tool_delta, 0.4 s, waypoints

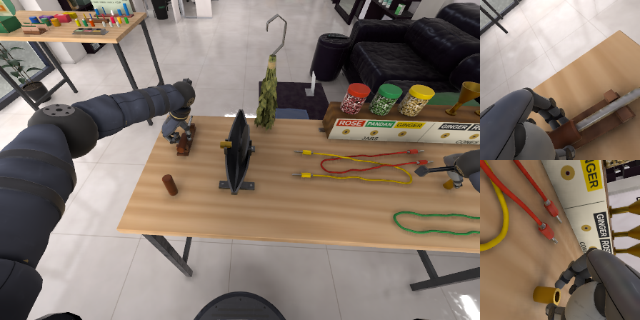R 700 550 370, 55 82 -18, 31 0 95, 12, tips 15 28 124, 16 65 125, 6 44 74, -10 40 66, -21 39 60. L -218 549 561, 26 96 7, 96 -26 -5, 27, tips 15 -25 124, 24 -67 126, 6 -67 125, -10 -40 66, -21 -39 59. Base. Camera 589, 0 77 64, 100 0 0

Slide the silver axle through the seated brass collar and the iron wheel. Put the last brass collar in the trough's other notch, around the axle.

R492499489500500500488t501514496i501486496m500500498r500500498l500500498 L501504487500500500482t504462485i497524492m499521492r500500495l500500497 B500500500
